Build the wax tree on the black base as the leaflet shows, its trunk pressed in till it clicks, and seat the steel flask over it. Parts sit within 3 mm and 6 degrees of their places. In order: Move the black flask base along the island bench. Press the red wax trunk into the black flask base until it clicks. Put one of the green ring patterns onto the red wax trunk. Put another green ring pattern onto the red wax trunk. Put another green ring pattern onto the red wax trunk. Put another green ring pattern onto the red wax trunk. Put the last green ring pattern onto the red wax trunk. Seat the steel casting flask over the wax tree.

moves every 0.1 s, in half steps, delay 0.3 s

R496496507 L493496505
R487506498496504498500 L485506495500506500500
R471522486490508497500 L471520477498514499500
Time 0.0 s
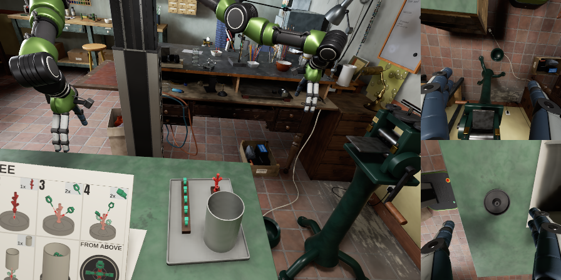C534 R401607403500600501500501400126t500425646i512574647m488574647e376514460 L601590465500600500500500600126t500575645i512426647m488426647e530524497

R440530473487516498500 L452540456498522499500
R408528466489520499500 L432554439500530500500
R392518467494522499500e433578509 L422556437500532500500
R394510475496520498500e437582515 L421550443500530500500
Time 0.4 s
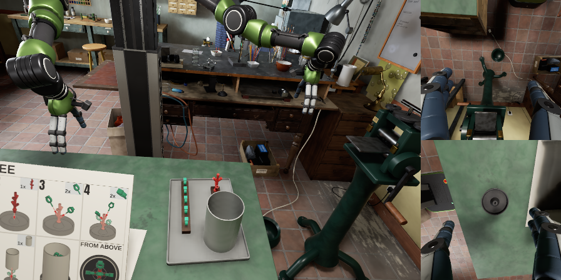C534 R399609401500600498498498400126t500425646i512574647m488574647e375516460 L599592462500600500504500600126t500575645i512426647m488426647e529526497

R402502485498518499500e444558510 L427542453500526500500
R402494490498518499500e445528502 L426538455499526502500
R390488492500520500500e440506495 L415542451501528503500
R384482496502520501500e436500493 L399544448502530501500
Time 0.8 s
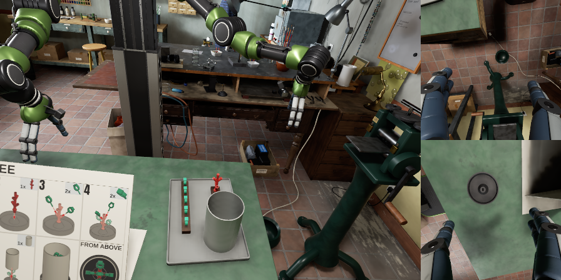C534 R382613395501600494486494401126t500425646i512574647m488574647e365526461 L587601452500600500521500598126t500575645i512426647m488426647e520536493

R388478501504518500500 L385544443502532501500
R408474506507514499500 L378540444500532500500
R434474512509510500500 L375538450500532500500
R460478514 L375536454500532500500
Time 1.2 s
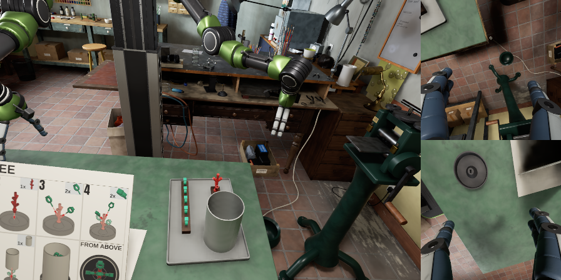C534 R365611392500600495475495403126t500425646i512574647m488574647e355530461 L573608443499600501537500593126t500575645i512426647m488426647e511545491

Re493472488 L375534459499534502500
L375530460497532501500
L371528463497532501500
L367524466498532499500
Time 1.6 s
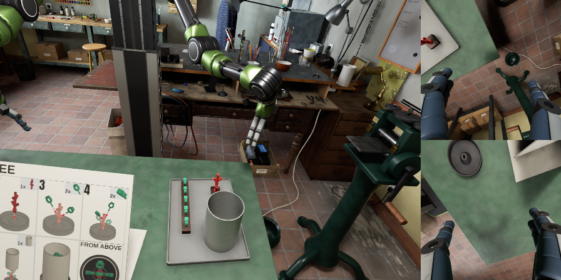C534 R354608392500600499470499405126t500425646i512574647m488574647e348526459 L555614435499600501552499586126t500575645i512426647m488426647e497555490

R497496510 L366522469498532499500
L365520471498532499500
L364518473497530501500
L364516477497530501500
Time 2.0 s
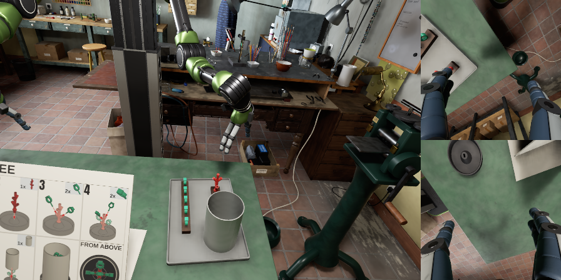C534 R354608392500600499470499405126t500425646i512574647m488574647e348523459 L535620428499600501567500574126t500575645i512426647m488426647e485563492

L365514480497530501500
L364514482497530501500
L363510484497530501500
L362508485497530501500
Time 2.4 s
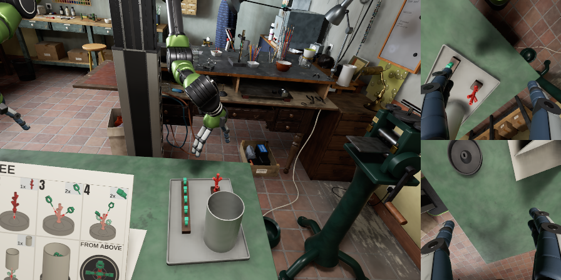C534 R354608392500600499470499405126t500425646i512574647m488574647e348523459 L509623422500600499580500560126t500575645i512426647m488426647e473569495

L363508488497530501500
L362506490497530501500
L363506493497530501500
L362504494497530501500
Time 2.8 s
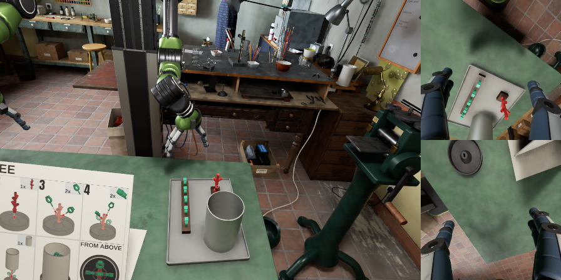C534 R354608392500600499470499405126t500425646i512574647m488574647e348523459 L486625419500600498590501545126t500575645i512426647m488426647e463572498

L364504495496530500500
L363502497495530502500
L362500499495530502500
L369498500495528502500
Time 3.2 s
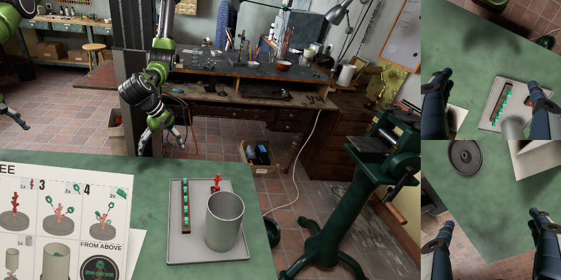C534 R354608392500600499470499405126t500425646i512574647m488574647e348523459 L463627417500600497596501528126t500575645i512426647m488426647e455573500

L384498501495526502500
L407498503497520501500
L433498505497514501500
L458498504497510501500
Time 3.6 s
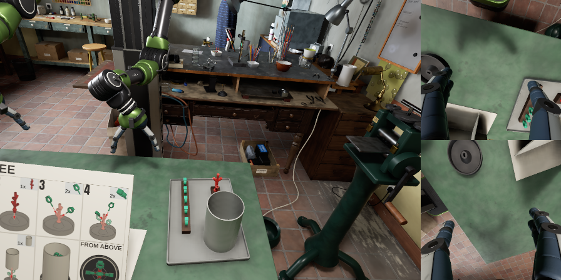C534 R354608392500600499470499405126t500425646i512574647m488574647e348523459 L443627416499600494599502514126t500575645i512426647m488426647e446573502

hold
R502496510500500500500 L492500503
hold
hold
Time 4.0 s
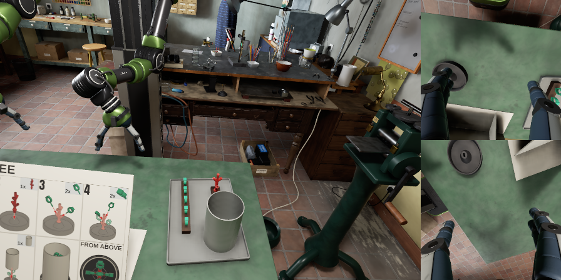C534 R353608392500600499470499405126t500425646i512574647m488574647e348523459 L430627416498600493600502503126t500575645i512426647m488426647e442573502

L501498503
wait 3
L503498504
hold
L503496504
hold
hold
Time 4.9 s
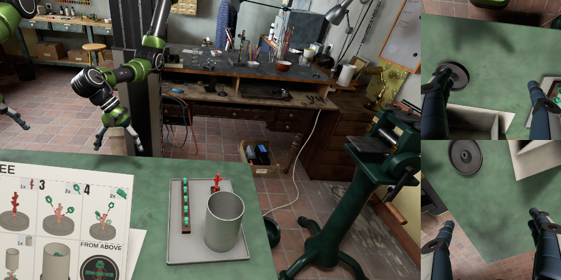C534 R353608393500600500470500405126t500425646i512574647m488574647e348523459 L429627416498600492600502503126t500575645i512426647m488426647e441573502

hold
hold
B505501491
B514503475
L500500500 B523505457
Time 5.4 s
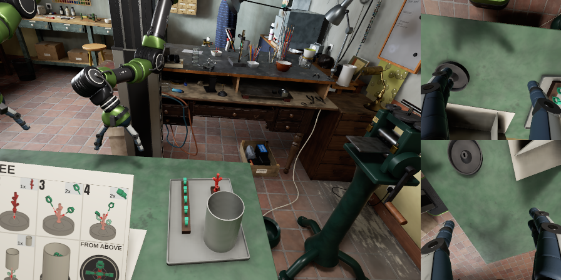C534 R354608393500600500470500405126t500425646i512574647m488574647e348523459 L429627416498600492600502503126t500575645i512426647m488426647e441573502

R498502499 B530506446
B533507441
B531506444
B525505454
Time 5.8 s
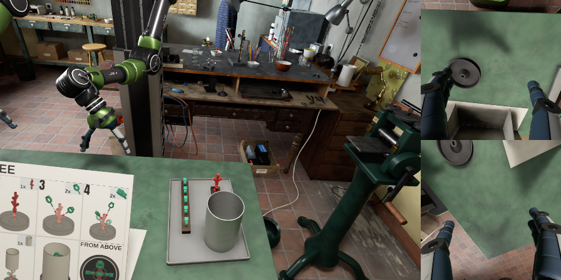C534 R339607392500600499461499408126t500425646i512574647m488574647e341523457 L417626408497600492600502493126t500575645i512426647m488426647e438573494

B517503470
B507502487
hold
hold
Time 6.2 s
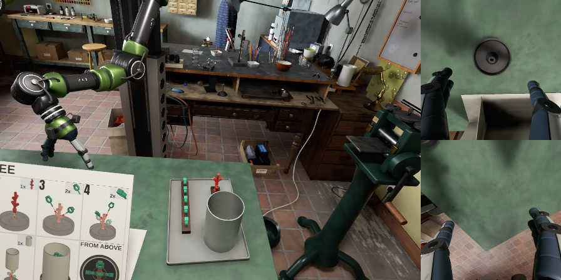C534 R315609388500600500447500415126t500425646i512574647m488574647e326523455 L394627394496600494598502478126t500575645i512426647m488426647e428573476

hold
hold
hold
hold
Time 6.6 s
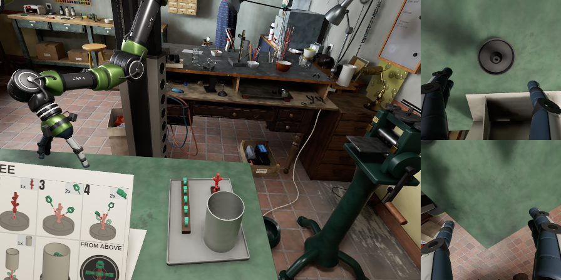C534 R313607391500600499446499416126t500425646i512574647m488574647e324523455 L393626395496600493597502477126t500575645i512426647m488426647e426573475

hold
hold
hold
hold
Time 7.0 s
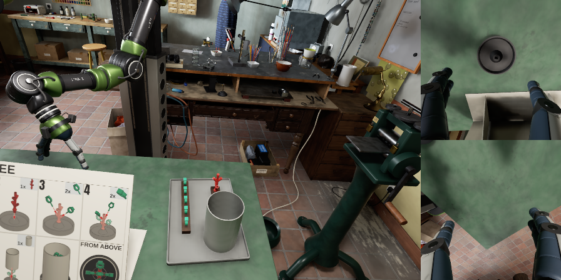C534 R313608390500600500446500416126t500425646i512574647m488574647e324523455 L393627394496600493597502477126t500575645i512426647m488426647e426573474

hold
hold
L506522505504506497500
L513546513506510496500
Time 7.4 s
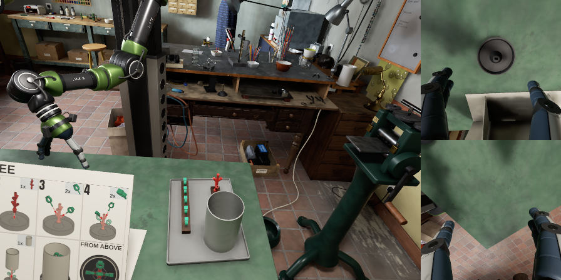C534 R313608390500600499446499416126t500425646i512574647m488574647e324523455 L393626394496600493597502477126t500575645i512426647m488426647e426573474

L518562518509514495500
L520564519509514495500
L515552514507512495500
L511538510504510496500
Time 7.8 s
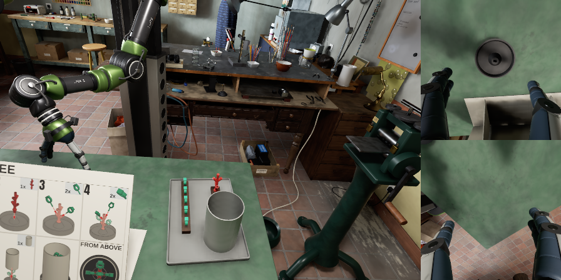C534 R313608390500600500446500416126t500425646i512574647m488574647e324523455 L393630395497600495597502475126t500575645i512426647m488426647e427573474

L506522505
hold
hold
hold
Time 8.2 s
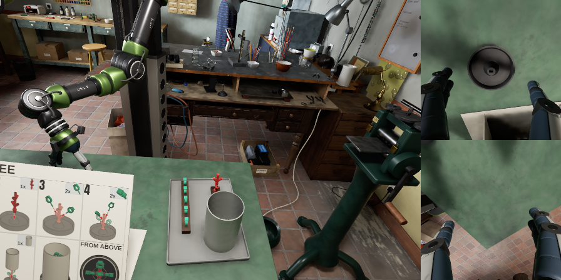C534 R313608390500600500446499416126t500425646i512574647m488574647e324523455 L396640397500600500595500467126t500575645i512426647m488426647e427574475

hold
L501520503
L501542503
L501558503
L501558503
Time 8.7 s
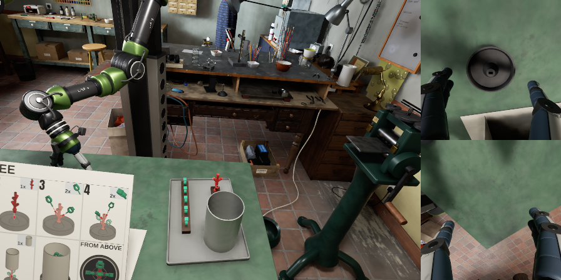C534 R313608390500600500446499416126t500425646i512574647m488574647e324523455 L396641397500600500594500467126t500575645i512426647m488426647e427574475

L501548503
L501534503
L501518503
hold
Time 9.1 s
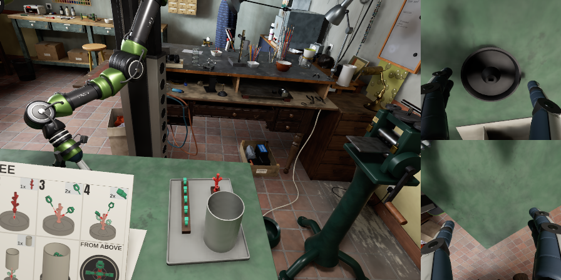C534 R313608390500600500446499416126t500425646i512574647m488574647e324523455 L396650397500600500594500467126t500575645i512426647m488426647e426573474

hold
hold
Lt500496500i500504500m500504500
Lt500495500i500505500m500505500
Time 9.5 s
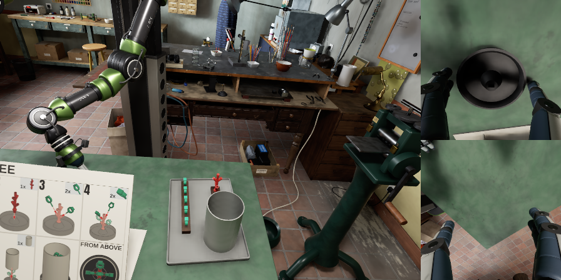C534 R313608390500600500446499416126t500425646i512574647m488574647e324523455 L396653397500600500594500467126t500575645i512426647m488426647e426572473

Lt500495500i500505500m500505500
Lt500495500i500504500m500504500
Lt500495500i500505500m500505500
Lt500496500
Lt500496500i500504500m500504500
Lt500501500i500504500m500504500
Li500504500m500504500
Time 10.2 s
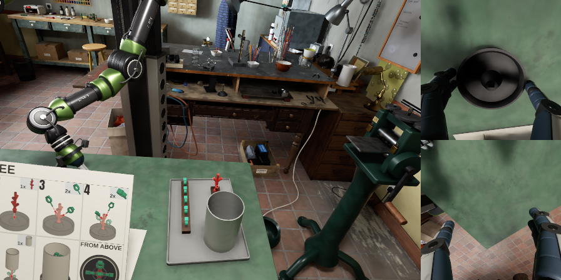C534 R313608390500600500446499416126t500425646i512574647m488574647e324523455 L396653397500600500594500467114t500567646i512435647m488435647e426572473

Lt500499500i500499500m500499500
Lt500493501i500501500m500501500
Lt500489502i500503501m500504501
Lt500490502i500507501m500507501
Li500508502
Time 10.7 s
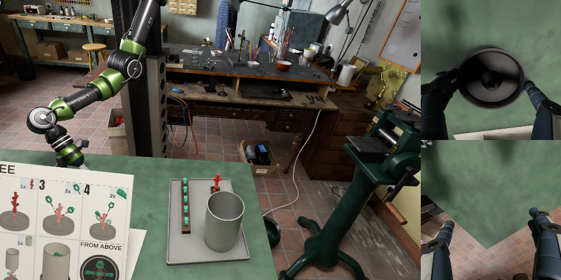C534 R313608390500600500446500416126t500425646i512574647m488574647e324523455 L396653397500600500594500467111t500567645i512438647m488439647e426572473

Lt500492501i500509501m500508501
L501492503m500508501
L501484503
L502470501
L504460502499498502500
L509456495496484507500
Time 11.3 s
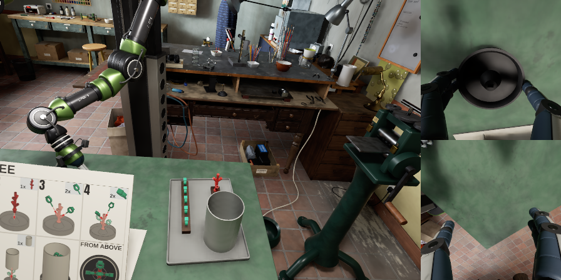C534 R313608390500600500446499416126t500425646i512574647m488574647e324523455 L396653397500600500594500467105t500562646i512439647m488439647e426572473

L516460490491466513500
L524462483486446520500t500491501i500508501m500507501
L529460477484434523500
L535458475482428527500
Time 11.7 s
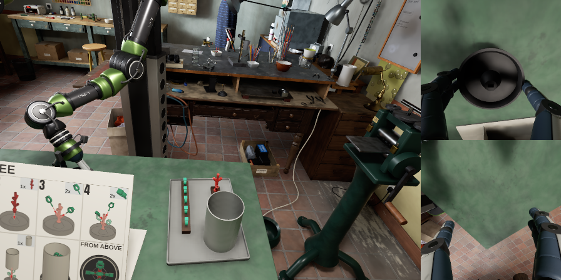C534 R313608390500600500446500416126t500425646i512574647m488574647e324523455 L396648397499600499595501469104t500561646i512440647m488440647e427573474

L539456475482426527500
L540460477481426529500
L541464480481426529500
L541470485481426529500
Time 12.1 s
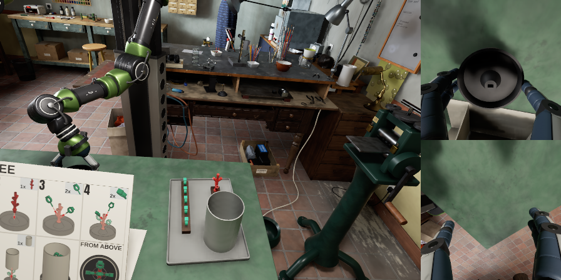C534 R313608390500600500446500416126t500425646i512574647m488574647e324523455 L400642393488599488599512502103t500560646i512440647m488440647e431575475

L540476486484426528500
L540484491484426528500
L540490495486426529500
L540492500487424527500
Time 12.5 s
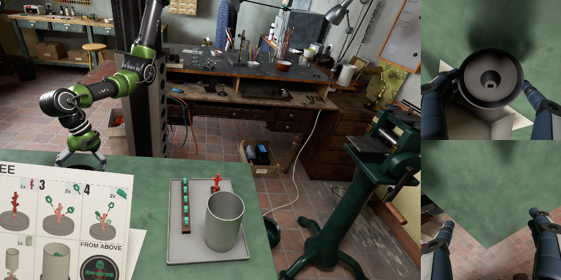C534 R313608390500600500446500416126t500425646i512574647m488574647e324523455 L407636389481594471586530540102t500560646i512440647m488441647e437578478

L538492503489422526500
L538492508494422526500
L537492511497422525500
L536492513499422524500
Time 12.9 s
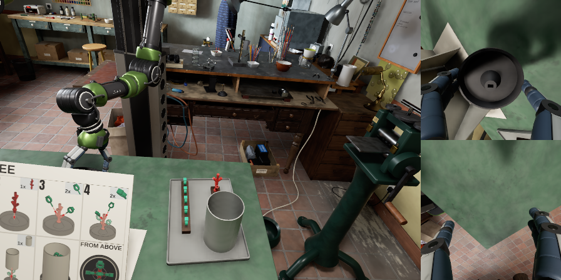C534 R313608390500600500446500416126t500425646i512574647m488574647e324523455 L413634387483587455556546569102t500560646i512441647m488441647e442580482

L536492513500422522500
L536494513502422523500
L533492514502422523500
L532492516505422522500
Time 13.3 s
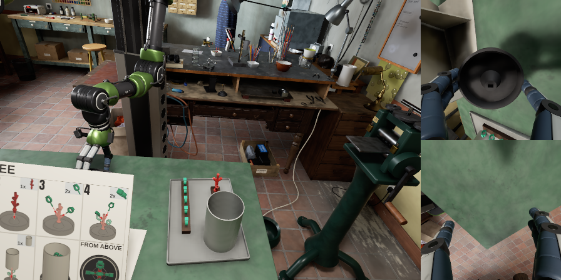C534 R313608390500600500446499416126t500425646i512574647m488574647e324523455 L420633388493584446513554583102t500560646i512441647m488441647e445582486

L532492516505422522500
L533492514506422523500
L531492513506422523500
L531490513506422523500
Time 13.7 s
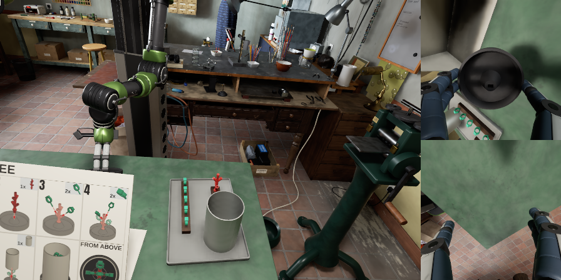C534 R313608390500600500446499416126t500425646i512574647m488574647e324523455 L426632390506585448468552580102t500560646i512441647m488441647e447583489

L531490513506422523500
L530488512508422524500
L530490512508422524500
L530488511508422524500
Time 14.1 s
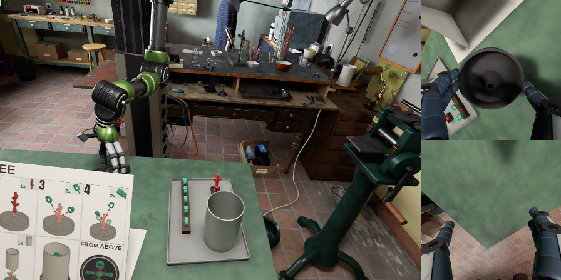C534 R313608390500600500446499416126t500425646i512574647m488574647e324523455 L431631392517588456430542558102t500560646i512441647m488441647e449583491

L530490511508422524500
L530490511511422523500
L530490511510422525500
L530490511510424525500
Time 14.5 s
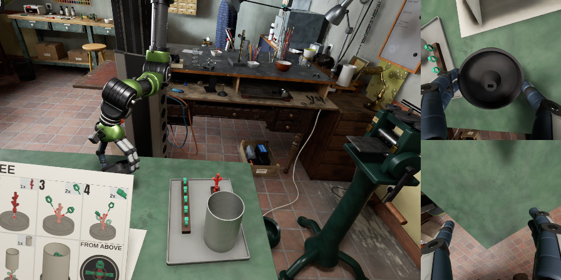C534 R313608390500600500446499416126t500425646i512574647m488574647e324523455 L436629394521592468409530527102t500560646i512441647m488441647e451584493

L531490509510424525500
L531490509510424525500
L531490509510424525500
L528492507509432522500
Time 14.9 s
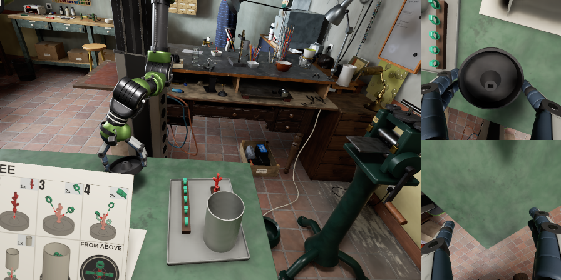C534 R313608390500600500446499416126t500425646i512574647m488574647e324523455 L441628396518597485403515479102t500560646i512441647m488441647e452584494

L523492507506442519500
L518494504504456515500
L512496504504470511500
hold
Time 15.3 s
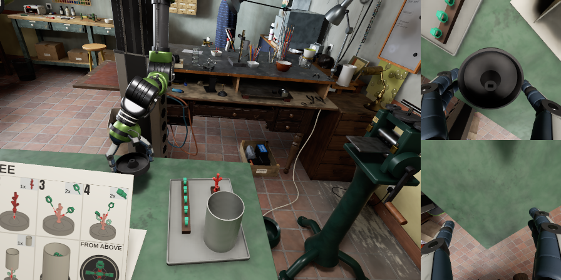C534 R313608390500600500446499416126t500425646i512574647m488574647e324523455 L446627397508600497420504441102t500560646i512441647m488441647e454584495

L503498504501492503500
L501498503
hold
hold
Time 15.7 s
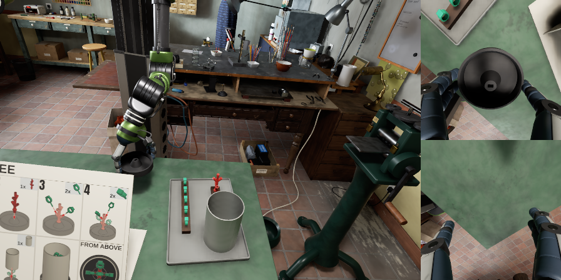C534 R313608390500600500446499416126t500425646i512574647m488574647e324523455 L448627397501600500433501426102t500560646i512441647m488441647e455585496

hold
hold
L498498504
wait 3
L500518500500490500500
L501542498500478500500
L504572496500466500500
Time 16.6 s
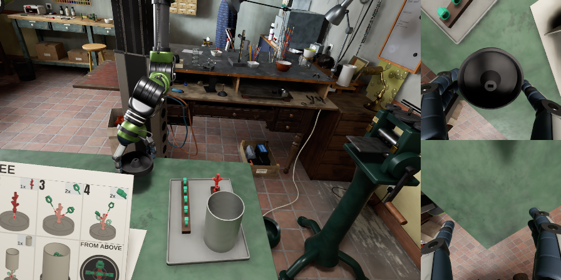C534 R313608390500600500446499416126t500425646i512574647m488574647e324523455 L449627397500600500435500424102t500560646i512441647m488441647e455585496

L507588495500458500500
L506592496498456499500
L505584498498460499500
L504568502498474499500
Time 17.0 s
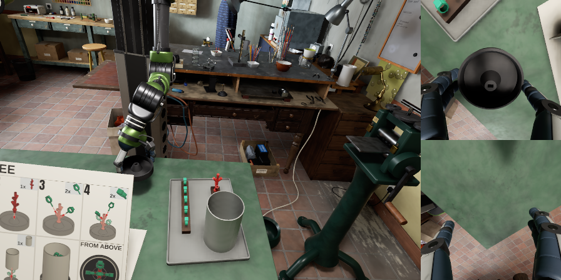C534 R313608390500600500446499416126t500425646i512574647m488574647e324523455 L449631397500600501440501420102t500560646i512441647m488441647e454585497

L502552501
L501536503
L501526503
L501516503
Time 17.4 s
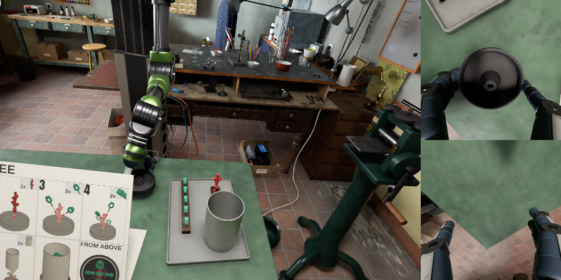C534 R313608390500600500446499416126t500425646i512574647m488574647e324523455 L450647396500600501462501407102t500560646i512441647m488441647e454585499

L501510503
L499504502
L499502502
hold
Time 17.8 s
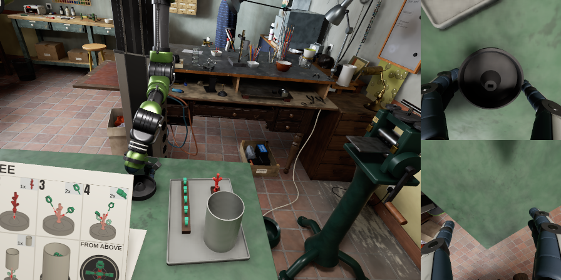C534 R313608390500600500446499416126t500425646i512574647m488574647e324523455 L450653396500600501464501407102t500560646i512441647m488441647e454585498

hold
hold
Lt500497501i500504501m500504501
Lt500501500i500501500m500501500
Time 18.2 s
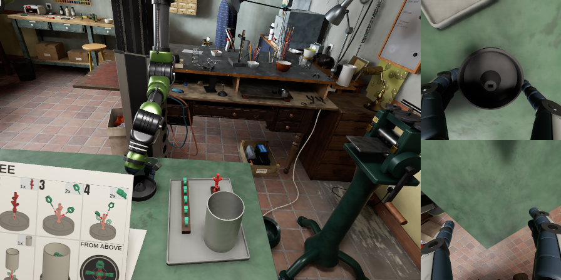C534 R314608390500600500446499416126t500425646i512574647m488574647e324523455 L450654396500600500464500407103t500561646i512440647m488440647e454585498

L501500503t500502500i500499500m500498500
L501498503t500502500i500497500m500497500
L499486502t500503500i500496500m500496500
L499472502t500508500i500492500m500493500
L499446502t500511500i500491500m500491500
L501428503t500508500
L501428503
L501440503
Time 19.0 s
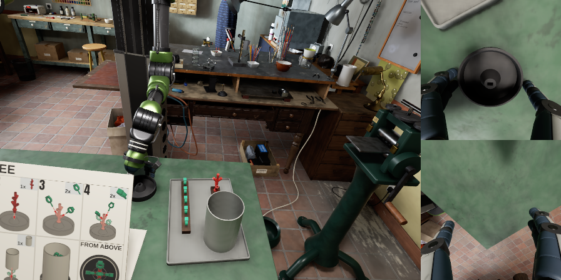C534 R313608390500600500446500416126t500425646i512574647m488574647e324523455 L450652396500600500464500407113t500566646i512435647m488435647e454585498

L501462503500498500500
hold
hold
hold
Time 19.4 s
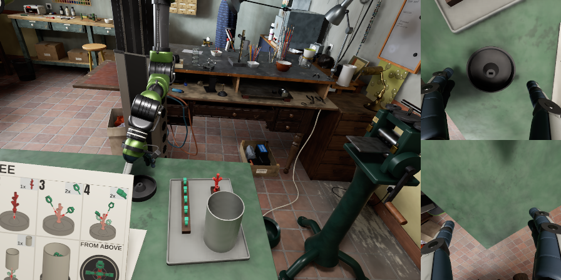C534 R313608390500600500446499416126t500425646i512574647m488574647e324523455 L450640396500600500464500407126t500574646i512428647m488428647e454585499

hold
L513494500500498500500t500492500i500508500m500508500
L530490499500494500500t500488500i500512500m500511500
L547486499500492500500i500511500m500511500
L558484500500490500500t500490499i500511499m500510499
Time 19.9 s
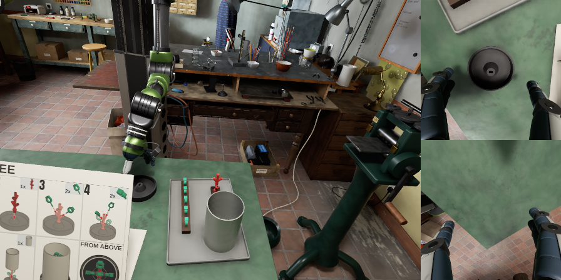C534 R313608390500600500446499416126t500425646i512574647m488574647e324523455 L450639396500600500465500406126t500574646i512428647m488428647e454585499

L563482500500488500500t500489500i500511500m500510500
L564482501500488500500t500489500i500511500m500511500
L564480501500488500500t500488500i500512500m500512500
L564480501501488498500t500489500i500512500m500511500
